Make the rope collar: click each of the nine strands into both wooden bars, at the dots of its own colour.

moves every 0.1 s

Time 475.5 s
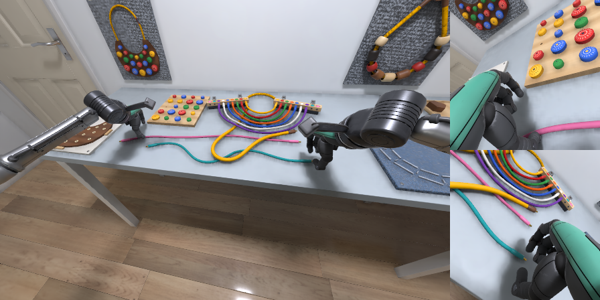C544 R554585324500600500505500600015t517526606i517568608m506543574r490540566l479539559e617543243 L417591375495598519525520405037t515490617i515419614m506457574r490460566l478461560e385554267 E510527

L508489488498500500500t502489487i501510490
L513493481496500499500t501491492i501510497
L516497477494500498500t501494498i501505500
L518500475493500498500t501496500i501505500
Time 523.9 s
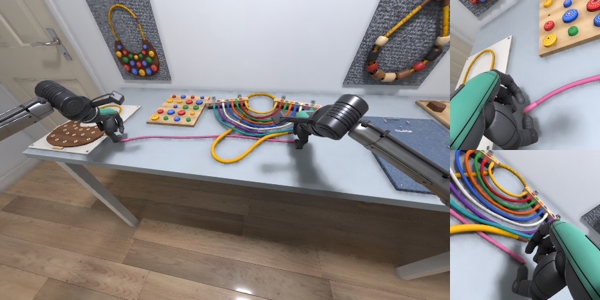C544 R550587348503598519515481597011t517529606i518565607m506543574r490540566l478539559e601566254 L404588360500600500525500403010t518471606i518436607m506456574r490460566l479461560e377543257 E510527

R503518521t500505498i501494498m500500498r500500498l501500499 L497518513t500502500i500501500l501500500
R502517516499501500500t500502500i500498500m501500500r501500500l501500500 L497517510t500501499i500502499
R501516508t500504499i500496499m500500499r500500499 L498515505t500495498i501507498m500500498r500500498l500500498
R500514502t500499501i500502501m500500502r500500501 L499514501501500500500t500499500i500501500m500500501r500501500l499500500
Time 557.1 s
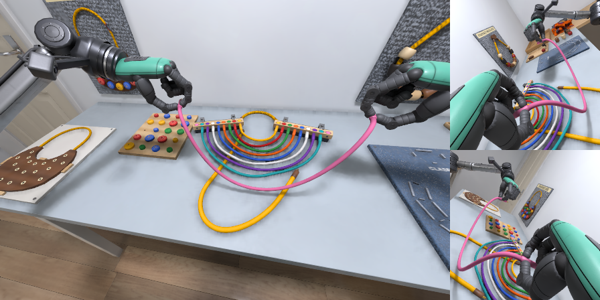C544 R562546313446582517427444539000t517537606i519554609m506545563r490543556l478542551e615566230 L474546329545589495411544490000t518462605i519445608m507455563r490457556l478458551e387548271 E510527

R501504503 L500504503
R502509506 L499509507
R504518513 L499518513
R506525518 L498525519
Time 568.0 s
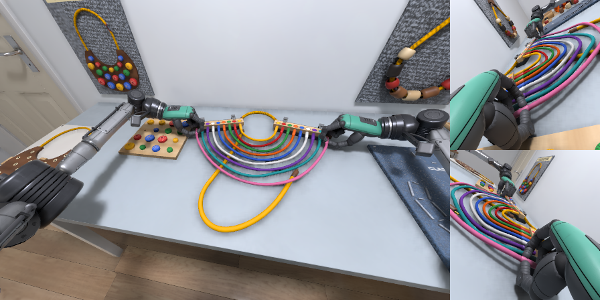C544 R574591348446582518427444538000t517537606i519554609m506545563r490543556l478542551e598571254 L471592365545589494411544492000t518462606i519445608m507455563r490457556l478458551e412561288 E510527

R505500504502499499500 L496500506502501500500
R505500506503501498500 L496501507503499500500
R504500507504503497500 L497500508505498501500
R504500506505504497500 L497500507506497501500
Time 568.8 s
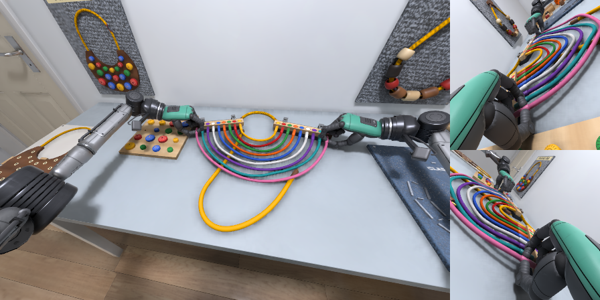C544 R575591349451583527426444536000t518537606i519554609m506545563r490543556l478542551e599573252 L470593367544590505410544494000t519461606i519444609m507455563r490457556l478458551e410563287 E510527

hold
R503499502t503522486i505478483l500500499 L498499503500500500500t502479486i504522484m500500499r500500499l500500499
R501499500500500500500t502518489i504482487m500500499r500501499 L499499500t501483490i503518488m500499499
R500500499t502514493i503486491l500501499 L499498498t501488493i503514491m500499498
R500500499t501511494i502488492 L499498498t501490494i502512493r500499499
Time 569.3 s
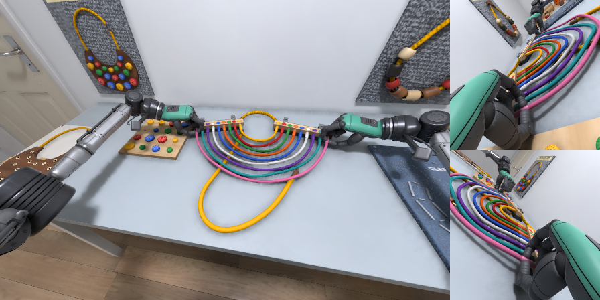C544 R575591348451583527426444536000t517537606i519554609m506545562r490544555l478542550e599573250 L470592366544590505410544494000t518462606i519444609m507454562r490457555l478458550e409562285 E510527

Rt501508496i502492494m500499502r500499502l500499501 Lt501493496i502508495m500501502r500501502l501501501
Rt500501499i500501498m500499506r500498504l501498505 Lt500500499i500501498m500501506r500501504l501501503
Rt500496501i498507499m500499510r500498506l501497506 Lt500504500i500495499m500501508r500502506l501502505
Rt500495501i499507499m500500508r500498509l501498507 Lt500505501i499495499m500501510r500502509l501502507
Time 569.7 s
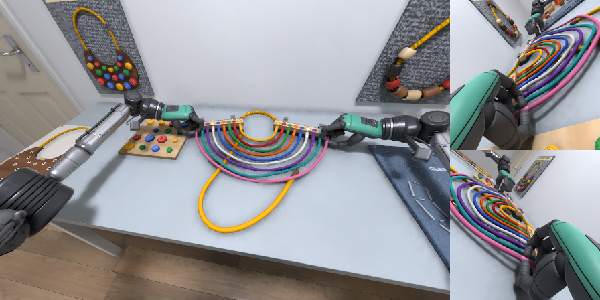C544 R575591348451583527426444536000t517536606i519557608m506544568r490542559l478540554e599574250 L470592366544590505410544494000t517464606i518443608m507456567r490458559l478459553e408562285 E510527

Rt500494501i498507499m500500506 Lt500505500i499495499
Rt500497500i499503500l500500503 Lt500504501i499498500m500501504l500501504
Rt500500499i499500500 Lt500504501m499500502l500500502
Ri500499500m500500501 Li500501500
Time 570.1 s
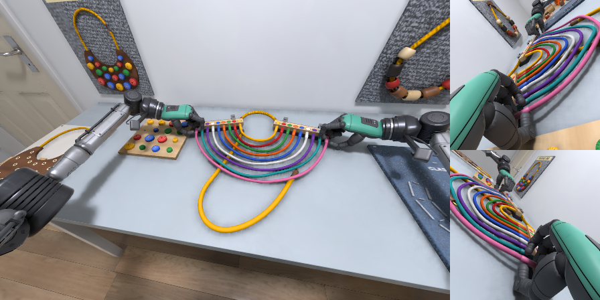C544 R575591348450583527426444536007t517531606i518563608m506544573r490540566l478539559e599574250 L470592366544590506410544494004t517466606i518438608m506457574r490460566l478461559e408562285 E510527

R500497499i500499500e504498498 L498499499t500504501
R502494497t500497500i500503500 L497496498t500506501i500499500e495496499
R503487492t499491500i499508500 L495489494i500499500
R504481485t499489500i499511500 L494482488
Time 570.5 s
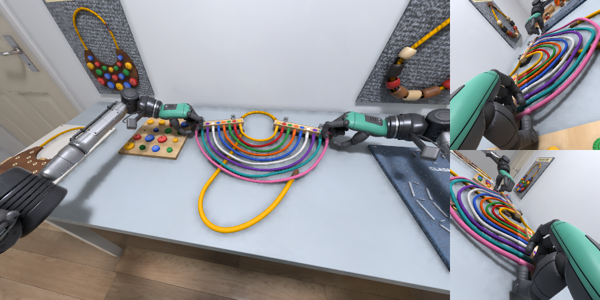C544 R576588346451583527426444536014t517526606i517568608m507544574r490540566l478539559e601573248 L469589365544590506410544494009t517471606i518438608m506457574r490460566l478461560e406561284 E510527

R505475476t499491500i499509500 L493476477t500498500
R507470469 L492473467
R509466465 L491472460t500497500
R512465463t500499500 L491473456e464487470
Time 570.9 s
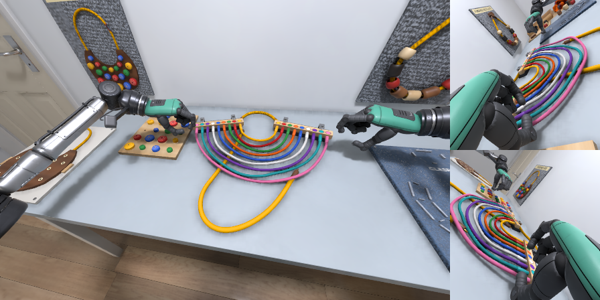C544 R579576334451583528426444536024t516520606i517575608m507544574r490541566l478539559e607573239 L466579351544590506410544494007t517469607i518438608m506456574r490460566l478461560e395560276 E510527

R514467464 L491476457e466483469
R514471468 L492479461
R511478477 L494484471
R506486485 L496490481
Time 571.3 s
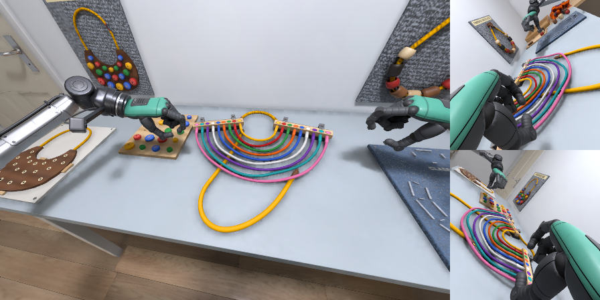C544 R584565323451583528426444536025t516520606i517575608m507544574r490540566l478539559e614570229 L463571337544590506411544494006t517468606i518438608m506456574r490460566l478461560e383553264 E510527

R503494493 L498496491499501500500
R501498498
hold
L500499501500500500500
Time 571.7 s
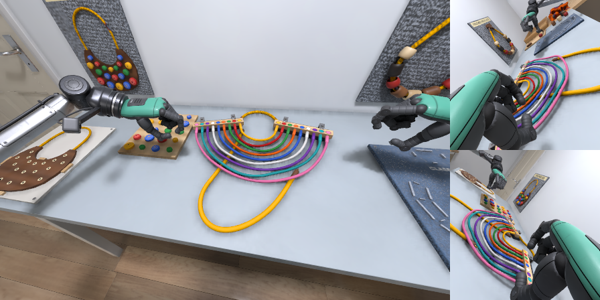C544 R584564321451583527426444536025t516520606i517575608m507544574r490540566l478539559e614569227 L462570336544590505410544494006t517468606i518438608m506456574r490460566l478461560e382552262 E510527

L500499500
L503500498500499501500
L508502494499498502500
L517503487499495504500
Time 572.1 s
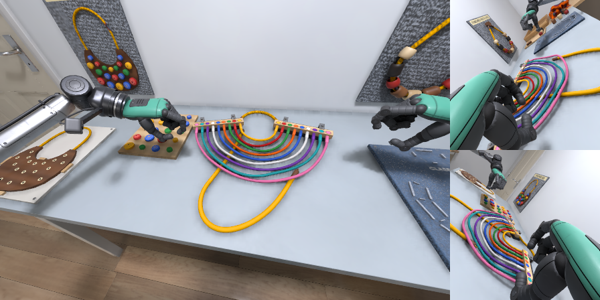C544 R584564321451583527426444536025t516520606i517575608m507544574r490541566l478539559e614569228 L464570335542591505410542492006t517468606i518438608m506456574r490460566l478461560e382551262 E510527

L528505478498492506500
L537507470497489508500
L544509466496487509500
L547509464495487509500
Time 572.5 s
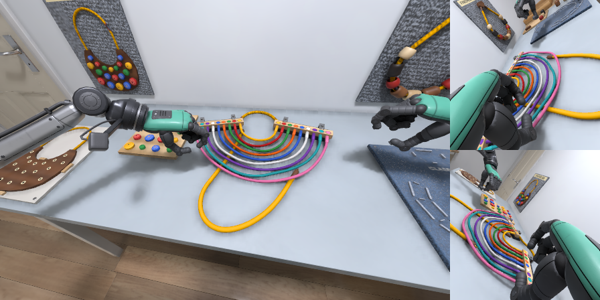C544 R584564321451583527426444536025t516520606i517575608m507544574r490541566l478539559e614569228 L479574323530595507408531476006t517468606i518438608m506456574r490460566l478461560e380549261 E510527

L548509464495486509500
L548509465496486510500
L548509465496486510500
L547509465496486509500e539517539
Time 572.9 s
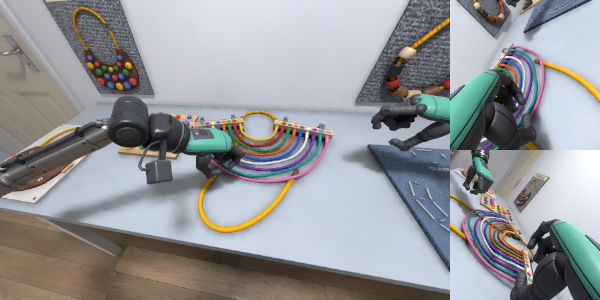C544 R584564321451583527426444536025t516520606i517575608m507544574r490540566l478539559e614569228 L498578308516599505411516458006t517468606i518438608m506456574r490460566l478461560e388554271 E510527

L546510466496486509500
L544512468497487508500
L541516470497489507500
L536519473498491506500
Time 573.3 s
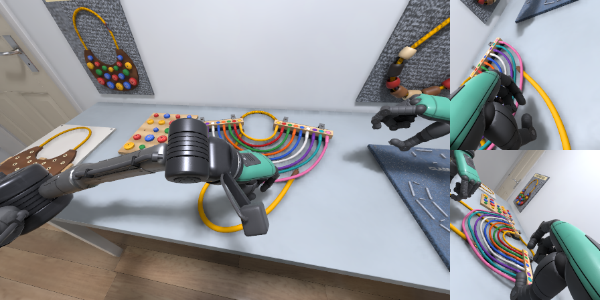C544 R584564321451583527426444536025t516520606i517575608m507544574r490541566l478539559e614569228 L515583295504600502417505444006t517468606i518438608m506456574r490460566l478461560e408561286 E510527

L530521477498493505500
L522522484499495503500
L514522490499497502500
L506520495
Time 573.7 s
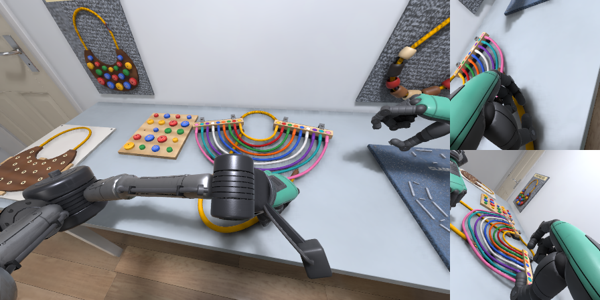C544 R584564321451583527426444536025t516520606i517575608m507544574r490540566l478539559e614569228 L523592289500600500421500438006t517468606i518438608m506456574r490460566l478461560e422567289 E510527

L502517499
L499513503
L497509506
L495504510
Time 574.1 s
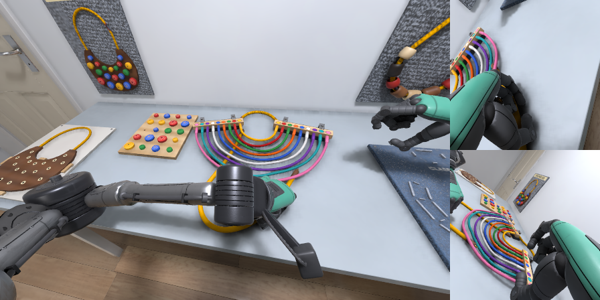C544 R584564321451583527426444536025t516520606i517575608m507544574r490540566l478539559e614569228 L523597290500600500421500439006t517468606i518438607m506456574r490460566l478461560e421569288 E510527

L494501514
L493501517e490493499
L492501518t500497499i500503499m500500499r500500499l500500499
L491500519t501494497i501506497m501500497r500500497l501500497
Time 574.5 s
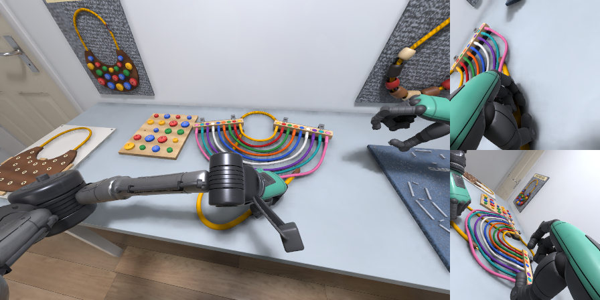C544 R584564322450583527426444536025t516520606i517575608m507544574r490541566l478539559e614570228 L520597297500600500421500439004t518467606i518439607m506457574r490460565l478461559e417567288 E510527

L492500519t501493497i501507497
L492500518t501496498i501504499m500500497r500500497l501499497
L493499516t500499500i500501501m500500497r500500497l501500497
L494499513t500501502m500500497l500500498
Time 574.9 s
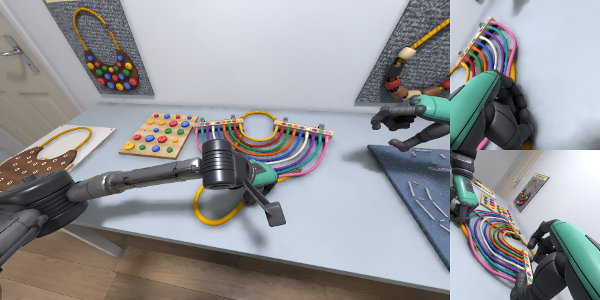C544 R584564322450583527426444536025t516520606i517575608m507544574r490541566l478539559e614570228 L517597304500600500421500439000t518462604i519444605m506457570r490460561l479460555e414565287 E510527

L497499509t499502502i499499502m500500497r500500497l500500498
L498500505m500500497r500499498l500499499
Li500500501m500500499r500499499l500499500
Lm500500501r500499501l500500501
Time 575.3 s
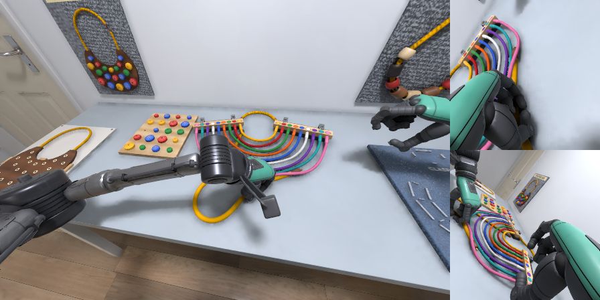C544 R584564322451583527426444536025t516520606i517575608m507544574r490541566l478539559e614570228 L516597306500600500421500439000t518463605i519444607m507456567r490459560l479460554e413565286 E510527

Lm500500503r500500502l500500502
Lm500500503r500500503l500501502
Lm500500503l500501502
L500499498r500500502
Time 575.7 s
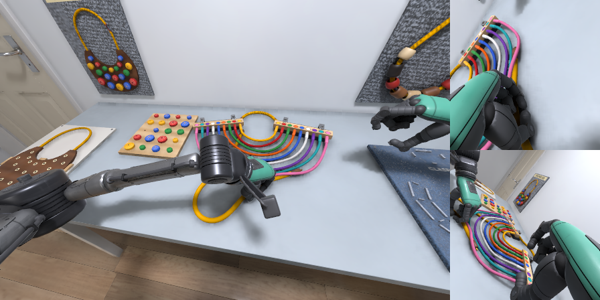C544 R584564322451583527426444536025t516520606i517575608m507544574r490540566l478539559e614570228 L516597306500600500421500439000t518463606i519444607m507457570r490459563l478461556e413565286 E510527

L501497497i500499501m500500502l501500501
L502492494l501500501
L503486493t500505501i499494501m500500502r499500502l500500502
L501479492i499495500m500500502l500500502
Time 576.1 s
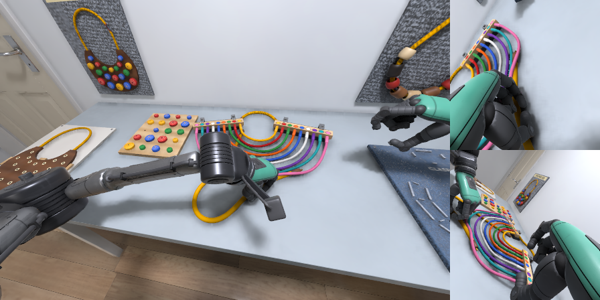C544 R584564322451583527426444536025t516520606i517575608m507544574r490541566l478539559e614570228 L517594304500600500421500438002t518466606i518440608m507457573r490459564l479461558e414564287 E510527

L495473493m500500502r500500502l500500502
L484470496501502498500
L472471499502503497500
L459474502503504496500e453480479
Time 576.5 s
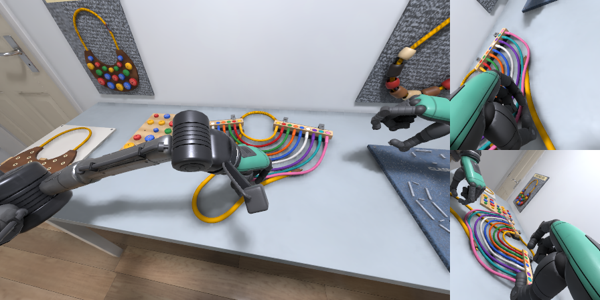C544 R584564322450583527426444536025t516520606i517575608m507544574r490540566l478539559e614570228 L510582302503600502420504441006t518468606i518438608m507457574r490459566l479461560e408560286 E510527

L451476503503505495500t500503500i500497500
L446478505503506495500t499508500i499492500
L444479505503506495500t499511500i498488500
L444481507503507495500t499510500
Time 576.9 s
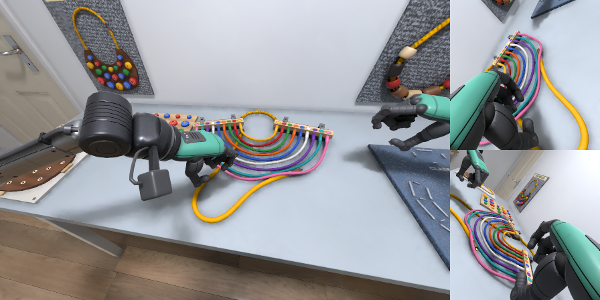C544 R584564321450583527426444536025t516520606i517575608m507544574r490540566l478539559e614569228 L488573305511599507416512447019t517477606i517429608m507457574r490459566l479461560e386549269 E510527

L444483510502507495500
L444486515502508495500
L444488518502508494500
L444489520502508494500
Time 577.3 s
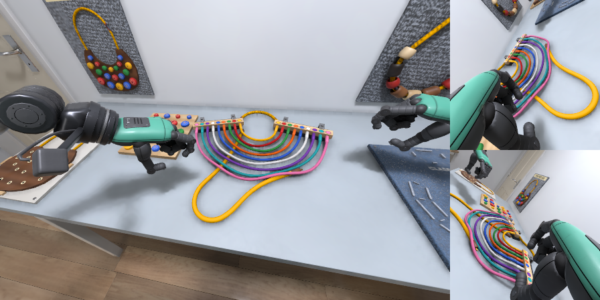C544 R584564321450583527426444536025t516520606i517575608m507544574r490540566l478539559e614570228 L466568311519598509412521457025t517481606i516426608m507457574r490459566l479461560e373531245 E510527

L445489520503508494500
L450490518503508495500
L457492515502507495500
L470495510501506497500
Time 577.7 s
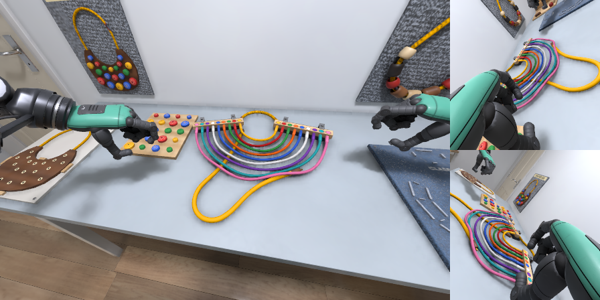C544 R584564321450583527426444536025t516520606i517575608m507544574r490540566l478539559e614570228 L447564318527596510410529466025t517481606i516426608m507457574r490459566l479461560e372524235 E510527

L481497506501504498500
L491498503
hold
hold
hold
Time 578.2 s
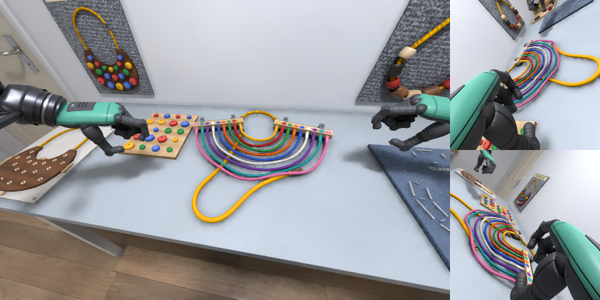C544 R584564321451583527426444536025t516520606i517575608m507544574r490540566l478539559e614569228 L443563319528595510410530469025t517481606i516426608m507457574r490459566l479461560e371524234 E510527

hold
hold
L501501500
hold
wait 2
